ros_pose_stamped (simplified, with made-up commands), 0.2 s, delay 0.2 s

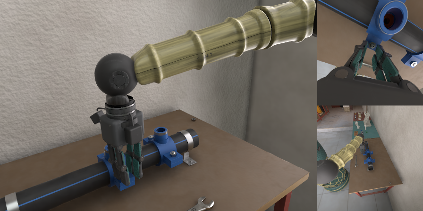R 703 13 101, 0 0 -100, 21 -98 0, 24. Camera 250 182 453, 80 -46 -37, -51 -86 -4
pose: {position: {x: 0.7027, y: 0.0129, z: 0.1013}, orientation: {x: 0.994, y: 0.105, z: -0.001, w: 0.002}}
gripper: {position: 0.0241}

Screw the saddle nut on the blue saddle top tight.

pose: {position: {x: 0.7110, y: 0.0020, z: 0.1016}, orientation: {x: 0.874, y: 0.485, z: 0.000, w: 0.001}}
